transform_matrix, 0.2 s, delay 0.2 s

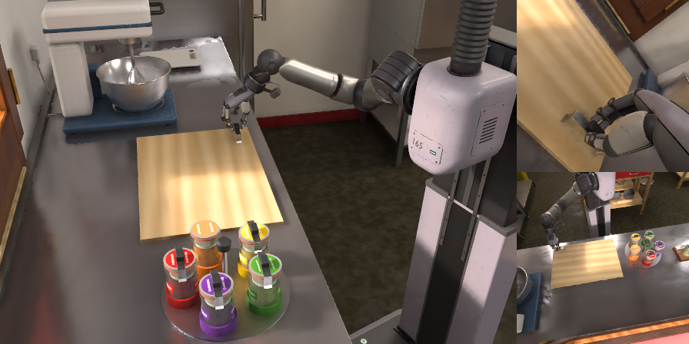R 300 -522 916, 0 0 -100, 94 -34 0, 10, tips 13 28 104, 20 51 105, 5 51 105, -8 34 55. Base. Camera 964 690 1658, -44 -72 -55, -85 52 0
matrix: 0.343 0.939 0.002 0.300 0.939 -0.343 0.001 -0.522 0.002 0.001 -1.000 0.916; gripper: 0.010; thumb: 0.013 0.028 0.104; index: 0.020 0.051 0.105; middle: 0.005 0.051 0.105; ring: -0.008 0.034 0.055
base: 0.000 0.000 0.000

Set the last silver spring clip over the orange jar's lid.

matrix: 0.343 0.939 0.001 0.321 0.939 -0.343 0.001 -0.492 0.002 0.001 -1.000 0.937; gripper: 0.000; thumb: 0.014 0.040 0.100; index: 0.019 0.044 0.103; middle: 0.004 0.045 0.102; ring: -0.008 0.034 0.051
